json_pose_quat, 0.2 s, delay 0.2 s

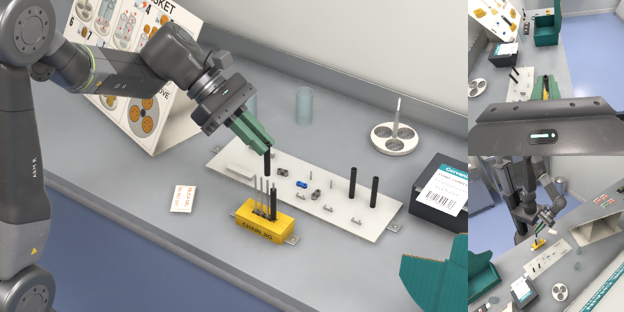R 375 -352 202, -33 -76 -56, -92 40 0, 10. Camera -609 -530 1062, 73 17 -66, 20 -98 -3
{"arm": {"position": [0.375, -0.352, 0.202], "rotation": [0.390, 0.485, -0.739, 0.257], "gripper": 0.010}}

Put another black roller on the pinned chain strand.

{"arm": {"position": [0.375, -0.352, 0.193], "gripper": 0.000}}
